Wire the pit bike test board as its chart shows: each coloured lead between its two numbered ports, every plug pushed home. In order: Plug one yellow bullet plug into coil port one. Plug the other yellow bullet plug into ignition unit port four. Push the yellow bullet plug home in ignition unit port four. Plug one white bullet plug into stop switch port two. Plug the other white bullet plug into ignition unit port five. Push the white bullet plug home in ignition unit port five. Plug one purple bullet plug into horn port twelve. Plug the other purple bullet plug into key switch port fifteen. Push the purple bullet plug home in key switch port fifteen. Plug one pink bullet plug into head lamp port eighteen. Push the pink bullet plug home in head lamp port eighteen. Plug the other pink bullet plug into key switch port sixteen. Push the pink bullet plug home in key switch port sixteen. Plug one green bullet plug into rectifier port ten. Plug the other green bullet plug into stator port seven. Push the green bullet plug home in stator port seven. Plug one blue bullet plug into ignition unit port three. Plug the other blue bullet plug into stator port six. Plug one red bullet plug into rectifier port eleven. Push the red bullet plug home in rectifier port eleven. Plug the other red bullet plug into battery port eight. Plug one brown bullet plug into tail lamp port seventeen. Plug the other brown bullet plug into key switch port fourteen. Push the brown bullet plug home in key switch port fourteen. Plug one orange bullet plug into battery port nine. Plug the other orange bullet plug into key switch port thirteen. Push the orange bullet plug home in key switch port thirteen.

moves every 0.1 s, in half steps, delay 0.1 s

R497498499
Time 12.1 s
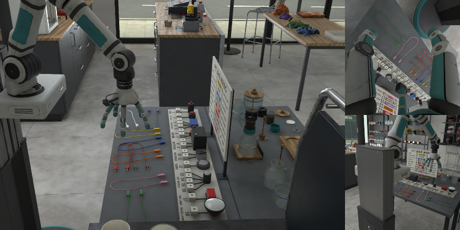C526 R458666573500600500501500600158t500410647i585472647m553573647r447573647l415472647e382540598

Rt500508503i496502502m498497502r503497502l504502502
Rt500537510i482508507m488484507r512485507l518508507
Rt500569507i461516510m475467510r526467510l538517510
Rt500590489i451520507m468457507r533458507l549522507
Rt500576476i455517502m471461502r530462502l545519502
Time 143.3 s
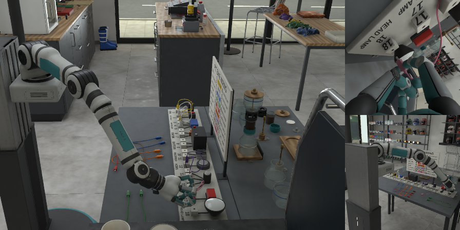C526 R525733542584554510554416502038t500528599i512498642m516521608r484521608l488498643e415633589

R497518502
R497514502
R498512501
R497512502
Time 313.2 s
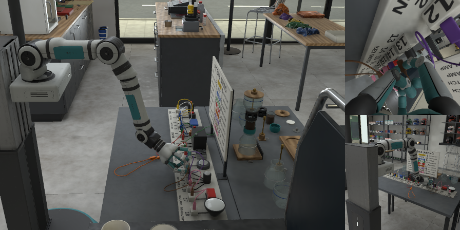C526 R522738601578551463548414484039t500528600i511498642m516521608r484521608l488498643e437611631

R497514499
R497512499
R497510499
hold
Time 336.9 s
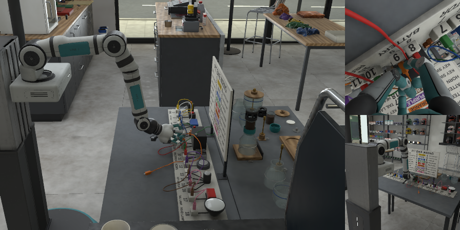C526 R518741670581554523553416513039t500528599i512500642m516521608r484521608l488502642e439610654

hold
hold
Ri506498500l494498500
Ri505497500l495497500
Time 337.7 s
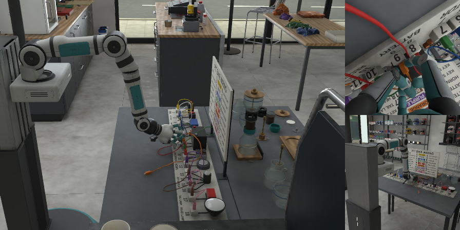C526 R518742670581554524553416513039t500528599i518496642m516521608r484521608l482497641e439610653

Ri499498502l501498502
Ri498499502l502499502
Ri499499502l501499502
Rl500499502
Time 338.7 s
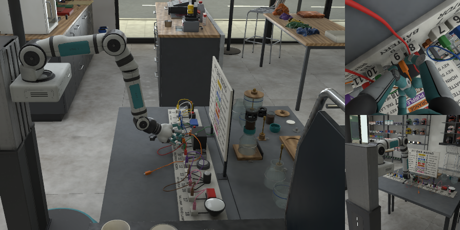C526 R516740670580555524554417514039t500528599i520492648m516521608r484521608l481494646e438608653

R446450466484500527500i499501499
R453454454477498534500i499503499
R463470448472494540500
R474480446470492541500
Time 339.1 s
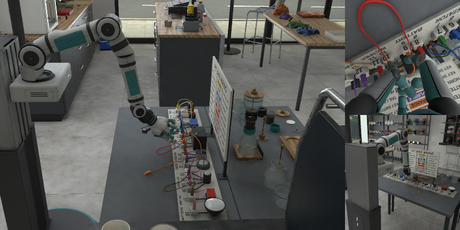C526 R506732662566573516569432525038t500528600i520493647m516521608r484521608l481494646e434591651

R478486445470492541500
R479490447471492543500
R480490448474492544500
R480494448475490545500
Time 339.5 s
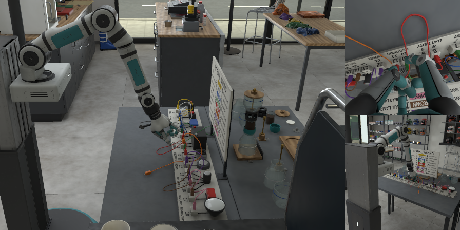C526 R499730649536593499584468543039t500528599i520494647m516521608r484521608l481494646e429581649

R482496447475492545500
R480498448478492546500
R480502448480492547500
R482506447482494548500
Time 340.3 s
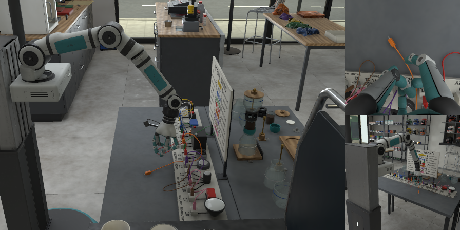C526 R490733627474593475579536550039t500528599i520494647m516521608r484521608l481494646e436598646

R488528474494500523500
R491520482496502515500
R493512490498500508500
R497504495499500503500
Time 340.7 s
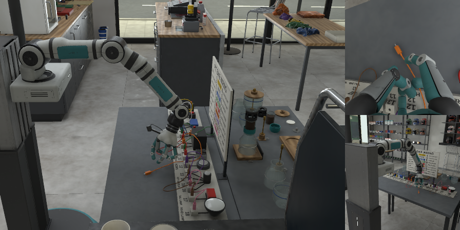C526 R488739622459587472572550548039t500528600i520494647m516521608r484521608l481494646e439614643

hold
hold
hold
R490506492
R478516486500502500500
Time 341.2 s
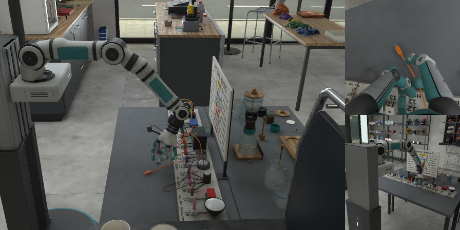C526 R487739621458586472572550548039t500528599i520494647m516521608r484521608l481494646e439615643

R468526478500504500500
R463532474502504499500
R470536479
R482532488
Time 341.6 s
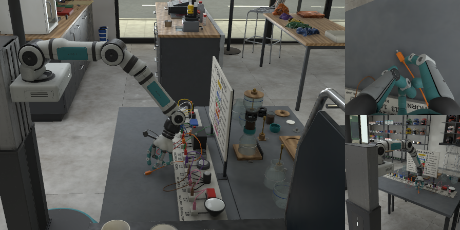C526 R482745617458587473573550547039t500528599i520494647m516521608r484521608l481494646e439616640

R491524494
R495516496
R496506498
hold
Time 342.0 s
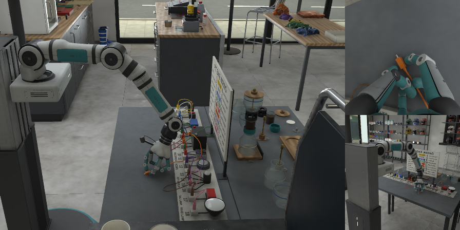C526 R479751615458587474573550547039t500528600i520494647m516521608r484521608l481494646e439619639

hold
hold
Ri493502499l507503498
Ri488504494l512504493
Ri488504493l512504493
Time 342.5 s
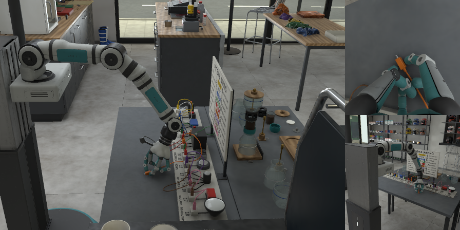C526 R479751615458587474573550547039t500528599i519494647m516521608r484521608l482494646e439619639

Ri488504493l512504493
Ri488503492l512503492
Ri487501492l512502492
Rl511500493
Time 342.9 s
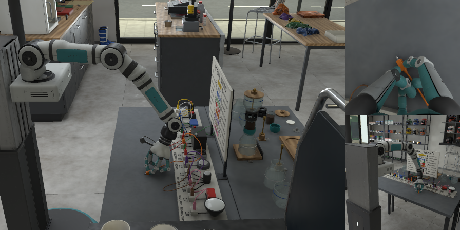C526 R479751615458587474573550547039t500528600i513498644m516521608r484521608l489498642e439619639

hold
hold
R497482499499502498500
R497464499499502496500
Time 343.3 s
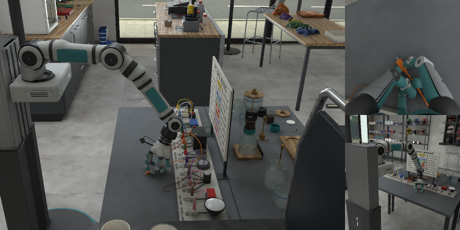C526 R479751615458587474573550546039t500528599i513498644m516521608r484521608l489498642e439618639

R499446498501502487500
R499438498501502476500
R504430495501504466500
R508426494503508457500
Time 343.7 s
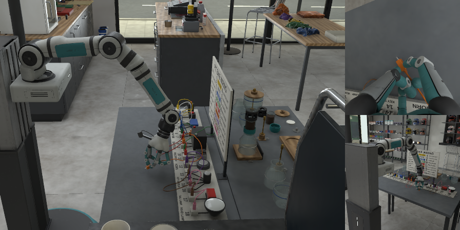C526 R480741615467591474579542545038t500528600i513498644m516521608r484521608l489498642e437604639

R514424493507512450500
R519426490510514443500
R524430486512516442500
R531440485514516441500
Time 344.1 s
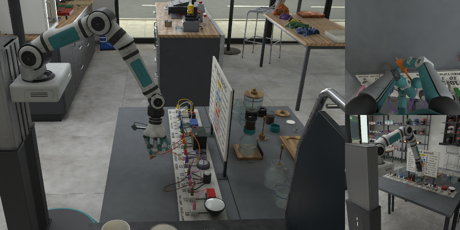C526 R484725614501598480592507539039t500528599i513498644m516521608r484521608l489498642e427579636

R541460482518518440500
R550484481522516442500
R558508483524516446500
R562526488527514446500
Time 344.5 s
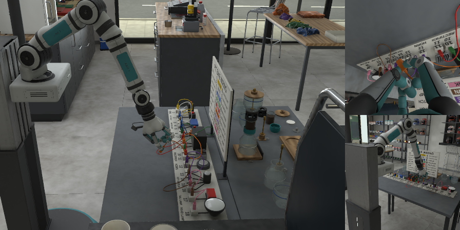C526 R496716610545589491588458523038t500528600i513497644m516521608r484521608l489498642e421572628

R567532492530510447500
R566534495528508448500
R563532497525506455500
R555526500519502463500
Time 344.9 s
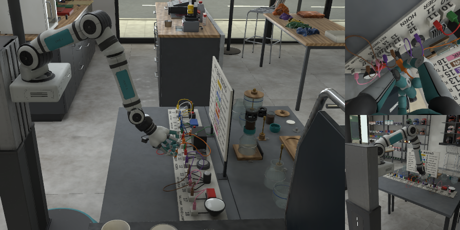C526 R511722609575567503566425504039t500528599i513497644m516521608r484521608l489498642e428589620

R542518501511500476500
R527514501504500488500
hold
R503502501
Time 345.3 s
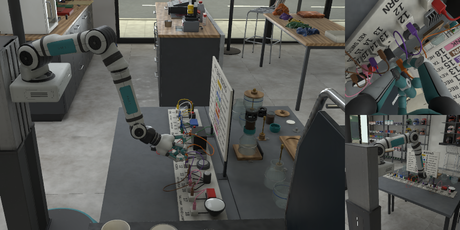C526 R520726610584554507555416498039t500528600i513497644m516521608r484521608l489498642e431598619

R498500501499500498500
hold
hold
hold
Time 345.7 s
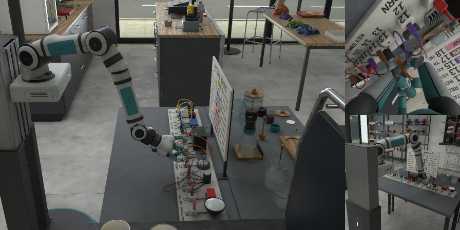C526 R520726610584554507554416498039t500528599i513497644m516521608r484521608l489498642e431598619

R504520499503500501500
R507542500504500499500
R506544501504500499500
R501532502
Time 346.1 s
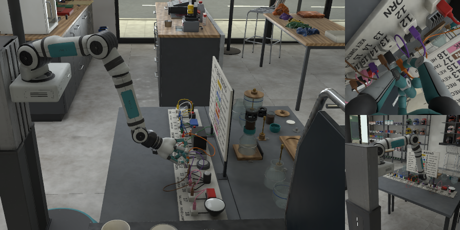C526 R521731610584554508554416497039t500528599i513497644m516521608r484521608l489498642e432603619

R497524499
R497520499
R499514498
R498512501
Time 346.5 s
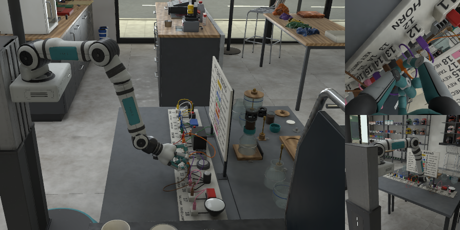C526 R522737610584554509554416496039t500528600i513497644m516521608r484521608l489498642e433609618

R498512501
R498512501
hold
R496508501
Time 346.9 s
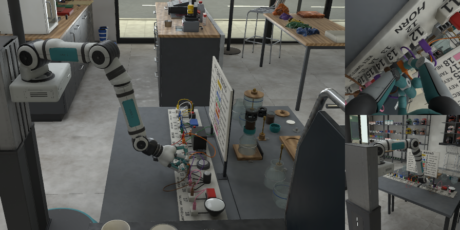C526 R522739610584553509554416496039t500528599i513500643m516521608r484521608l489501641e433611618

hold
hold
hold
R499508503500510500500
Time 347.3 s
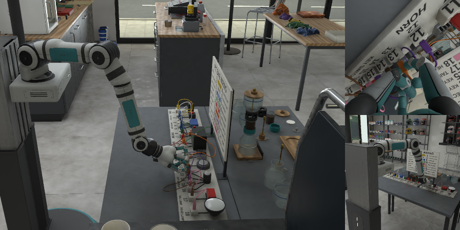C526 R522739610584553509554416496038t500528600i513501642m516521608r484521608l489501640e433611618

R499512506500522500500
R498512508500526500500
R497512507499528503500
R497512507499530503500
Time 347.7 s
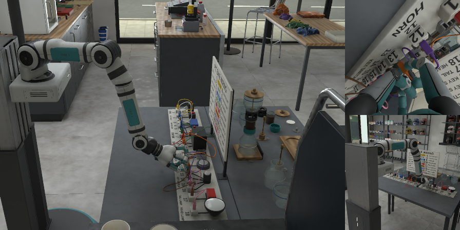C526 R522740610585553498552415489039t500528599i513502642m516521608r484521608l489503640e435612622

R498508504500530500500
R496504505500528500500
R495504503501524502500
R497504502501510502500
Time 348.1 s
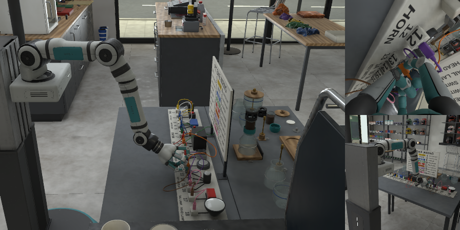C526 R522741611582553479549416477038t500528600i512500642m516521608r484521608l489502641e437612632

R496504498498494501500
R497506495498480501500
R497506495500472500500
R497506495501470502500
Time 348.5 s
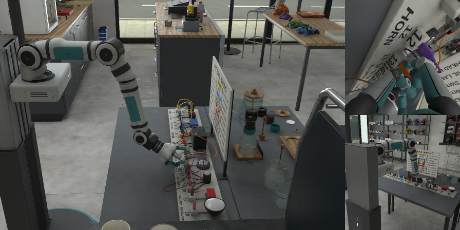C526 R522741611583553482550416480039t500528599i513501642m516521608r484521608l489502640e437612629

R498506494501468502500
R498508494501468502500
R497510495501470502500
R496512498501484502500
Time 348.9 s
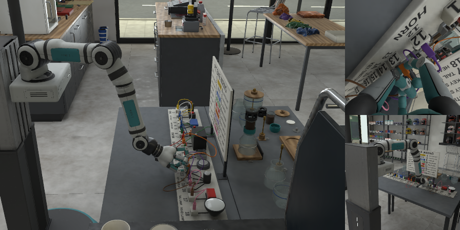C526 R522742610585553504553416493039t500528600i513502642m516521608r484521608l489502640e434614619

R496512501501502502500
R496506505500514500500
R496500505500518500500
R498496504501520502500
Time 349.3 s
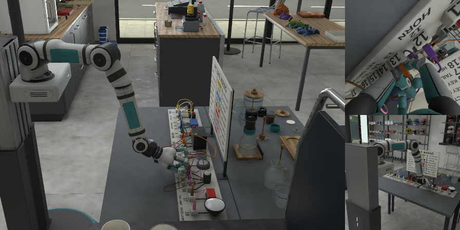C526 R522742610585553503553416493039t500528599i513503642m516521608r484521608l489503640e434614620

R498494504501520502500
R497496502500514500500
hold
hold
